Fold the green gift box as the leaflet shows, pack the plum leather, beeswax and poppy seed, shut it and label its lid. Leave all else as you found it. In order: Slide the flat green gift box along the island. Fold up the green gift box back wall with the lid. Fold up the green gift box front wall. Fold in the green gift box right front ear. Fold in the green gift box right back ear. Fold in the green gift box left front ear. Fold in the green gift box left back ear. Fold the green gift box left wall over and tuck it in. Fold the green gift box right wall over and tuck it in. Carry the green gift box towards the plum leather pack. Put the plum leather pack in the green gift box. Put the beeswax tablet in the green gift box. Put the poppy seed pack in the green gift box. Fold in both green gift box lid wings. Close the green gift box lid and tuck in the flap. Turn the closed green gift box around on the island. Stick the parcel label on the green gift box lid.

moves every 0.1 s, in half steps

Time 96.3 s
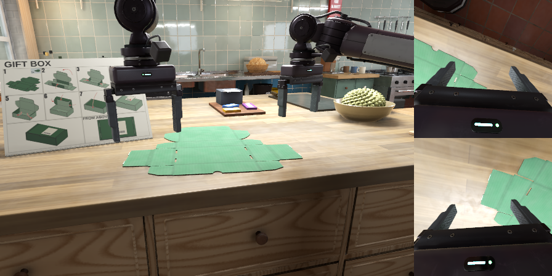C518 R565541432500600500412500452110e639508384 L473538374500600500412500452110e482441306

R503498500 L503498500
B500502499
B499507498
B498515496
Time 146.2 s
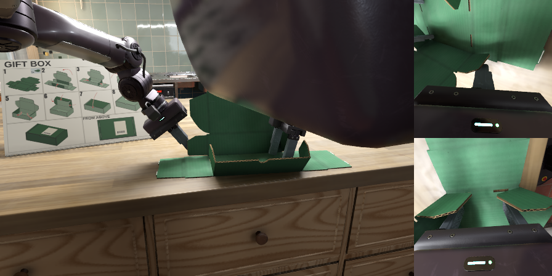C518 R547567410480598498510500401079e624467388 L490562423558580514419559498000e431486341

L551468475529498512500e459514452
L565478485531498513500e482514474
L568492500528498511500e502516494
L562508514520498504500e518518510
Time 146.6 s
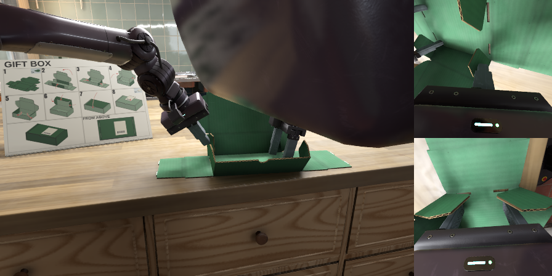C518 R547567410480598498510500401079e623466389 L503557419548580535413548509000e426489335

L550516522513500500500
L533518520
L514514515502500501500
L505508507
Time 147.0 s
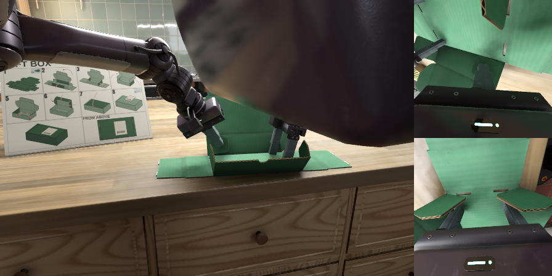C518 R547567410480598498510500401079e623466389 L510560423547579540412547512000e431492338

hold
hold
L488490487492500501500
L474478475485498503512
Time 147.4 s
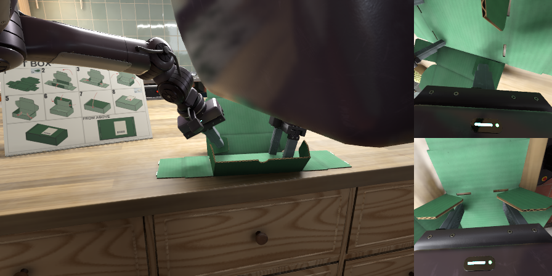C518 R547567410480598498510500401079e623467389 L510559422547580538412547511000e431492338

L454478477482496508500
L439488476481494516524
L431502467479494522500
L431516454476496525524e493472505
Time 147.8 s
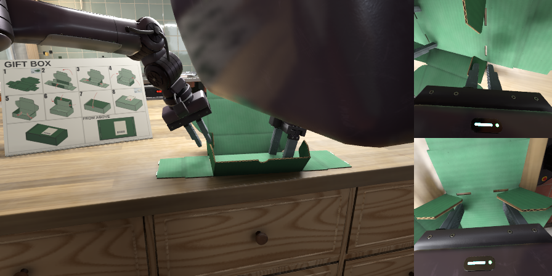C518 R547567410480598498510500401079e623467389 L498557416537589528408538501023e428486338

L424522448474496525500e495472506
L416520447472496526500e496476505
L408514453472496526500e499466510
L408510463474496525500e504450520
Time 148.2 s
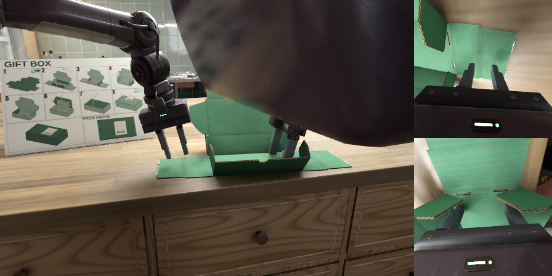C518 R547567410480598498510500401079e623466389 L480561404519598510402519493033e426480339

L440512481480498517500e512460520
L480518493489500509503e517484520
L500526500e517500517
L506526502
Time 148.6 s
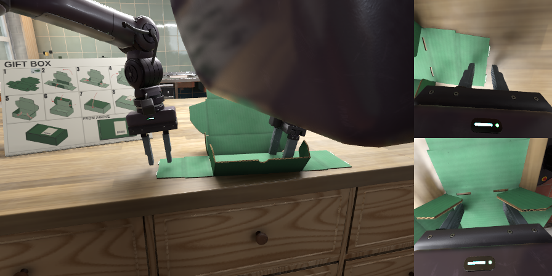C518 R547567410480598498510500401079e623467389 L473564402510599501401510490033e428475342

L504516501
L501506498
hold
hold
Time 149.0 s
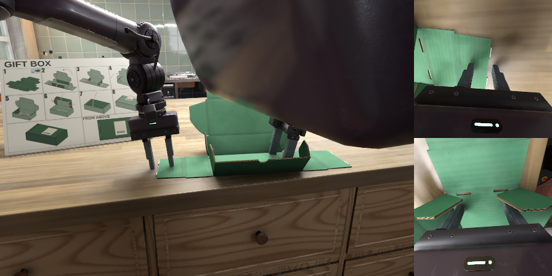C518 R547567410480598498510500401079e624467389 L473567402510599501401510490036e429476342

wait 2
L503504500500498500500
L507508501
L510506501
L510504501500500500500
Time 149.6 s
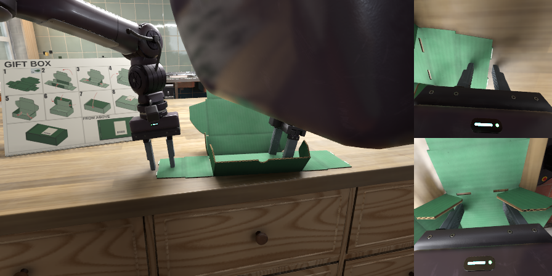C518 R547567410480598498510500401079e623467389 L474567402509600501401509489037e430476343

L514504502500500500497
L516504503501500498497
L514504502
L513504500500500497500
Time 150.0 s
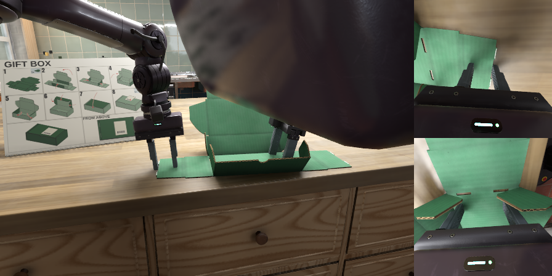C518 R547567410480598498510500401079e623467389 L475567402508600501401508489035e431476344

hold
L514502502
L514500502
L514494502
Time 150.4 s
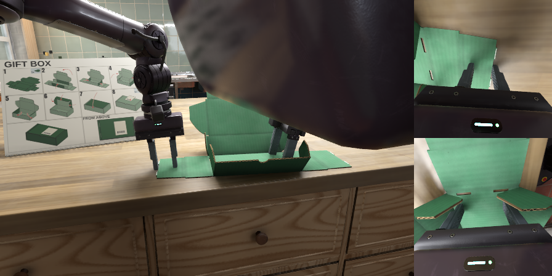C518 R547567410480598498510500401079e623467389 L476568402508600501401508489036e431476344

L516488500
L517482501
L520480501
L523476501e503484505
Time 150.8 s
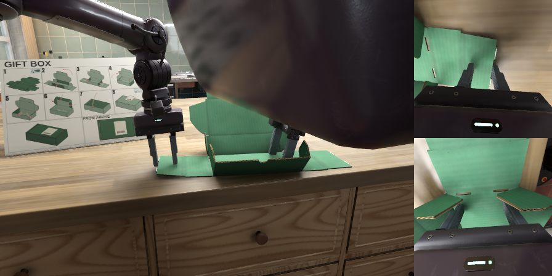C518 R547567410480598498510500401079e624467389 L476565402507600501401507488036e431475344

L527474502e507470511
L533472502e508464509
L537474503e512468513
L540478503
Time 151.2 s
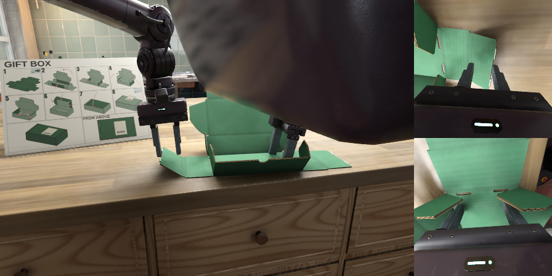C518 R547567410480598498510500401079e623466389 L479558403507600501401507488036e432467346

L537486503
Re497512500 L529490503e506488505
L507492501502502491500e490480494
L484496497502502488500e476488479
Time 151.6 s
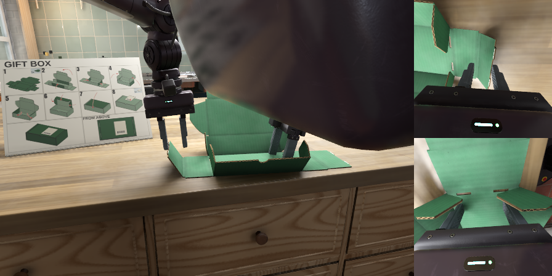C518 R547567410480598498510500401079e623466389 L482555403509600501401509489034e433463347

L464510496500500487500
L457530495502500486500
L469546497502500486500
L486552498502500486500
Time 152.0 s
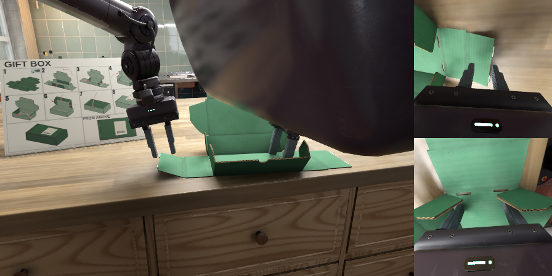C518 R547567410480598498510500401079e624467388 L475560402519598502402519490034e426467341

L502536501500500487500
L510516501501500490500
L513500503502500491500
L513494500502500491500
